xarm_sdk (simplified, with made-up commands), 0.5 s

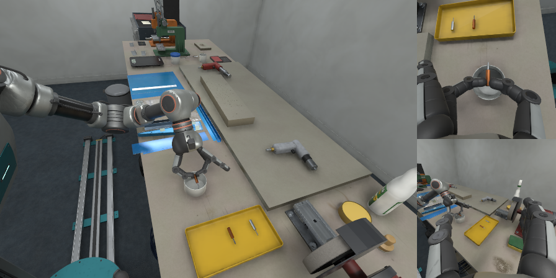R 403 -305 1192, 81 58 -7, 58 -80 12, 126, tips 0 -75 145, 23 74 147, 0 74 147, -23 74 147. L 552 32 964, 10 -60 -79, -98 6 -17, 3, tips 0 13 129, 23 -96 135, 0 -7 130, -23 -96 135. Camera 417 -327 1459, 31 68 -66, 93 -35 8
right.set_servo_cartesian([402.6, -304.8, 1191.9, 119.4, -81.9, 96.2])
right.set_gripper_position(850)
right.move_thumb(0.0, -75.3, 145.1)
right.move_index(23.0, 73.6, 146.7)
right.move_middle(0.0, 73.6, 146.7)
right.move_ring(-23.0, 73.6, 146.7)
left.set_servo_cartesian([551.8, 32.1, 963.7, -167.9, -35.9, -100.4])
left.set_gripper_position(20)
left.move_thumb(0.0, 13.4, 128.7)
left.move_index(23.0, -95.9, 135.0)
left.move_middle(0.0, -7.2, 130.4)
left.move_ring(-23.0, -95.9, 135.0)

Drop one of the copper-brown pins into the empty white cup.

right.set_servo_cartesian([402.6, -305.3, 1191.7, 119.4, -81.9, 96.2])
left.set_servo_cartesian([552.9, 42.3, 955.2, -168.4, -36.2, -97.6])
left.set_gripper_position(1)
left.move_thumb(0.0, 12.0, 128.4)
left.move_index(23.0, -96.2, 135.0)
left.move_middle(0.0, -4.5, 128.5)
left.move_ring(-23.0, -96.2, 135.0)
